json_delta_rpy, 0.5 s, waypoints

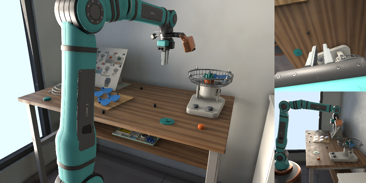R 622 -280 236, 3 1 -100, 92 -39 2, 18. Base. Camera -497 -293 441, 94 14 -32, 14 -99 0

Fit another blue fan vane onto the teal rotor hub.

{"arm": {"position": {"x": -5.5, "y": 223.4, "z": -14.2}, "rotation": {"roll": 1.5, "pitch": 0.1, "yaw": -2.7}}, "base": {"forward": 0.1, "left": 0.1, "turn_left": 0.0}}
